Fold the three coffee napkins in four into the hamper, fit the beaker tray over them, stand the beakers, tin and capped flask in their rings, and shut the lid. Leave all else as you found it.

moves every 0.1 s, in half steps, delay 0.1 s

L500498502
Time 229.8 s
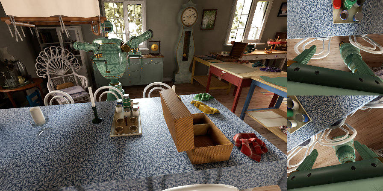C526 R390589584500600500402500520110e325531615 L479579574500600501402500519110e514511635

L510494508498492498500
R500498502 L529486519494478496500
L539482526492468494500
L543480530492466494500
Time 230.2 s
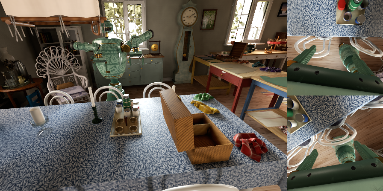C526 R390589584500600500402500520110e325531615 L484577577503600497400503505110e517512641

L543480528492466494500
L541480528492466492500
L543482528492466492500
L543480530492466494500e510498548
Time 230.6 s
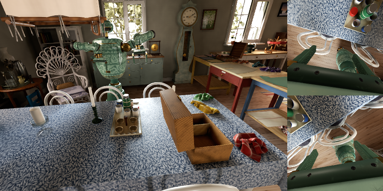C526 R390589584500600500402500520110e325531615 L492573582508599492402506483110e520513649

L543480530492466494500
L543480530492466492500
L543480530492466492500
L543478530492466492500
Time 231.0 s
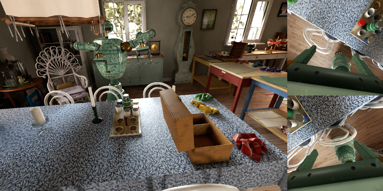C526 R390589584500600500402500520110e325531615 L501569588514598488409508459110e522511660

L543478530492466492500
L543480530492466494500
L543480530492468494500
L543480530492468494500e486482537
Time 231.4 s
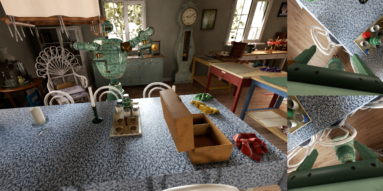C526 R390589584500600500402500520110e325531615 L511565594522597486423508437110e519505670

L541480530492466494500e486482535
L543480530492466494500e483480533
L543478530492466492500e481480531
L541478530492466492500
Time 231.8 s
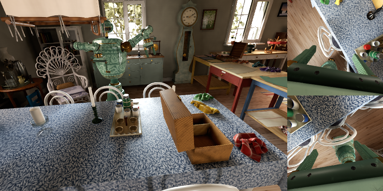C526 R390589584500600500402500520110e325531615 L520561600529595486442506419110e516501678

L541480530492468494500e485488527
L543480530492468494500e495500526
L543480530492466494500e499508524
L541480530492466494500e501510522
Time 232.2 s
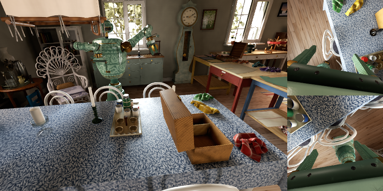C526 R390589584500600500402500520110e325531615 L529556606537592488464503407110e513499684

L531484523494476494500e501508516
L515492511498488496500e500502506
L502498504
hold
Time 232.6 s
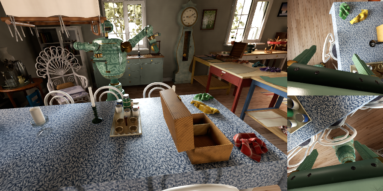C526 R390589584500600500402500520110e325531615 L535554610541591491478500402110e513500688

hold
R488498505 L482504497502510502500
R472496511500498500500 L454510490506522504500
R459494516500496500500 L433514485508530504500
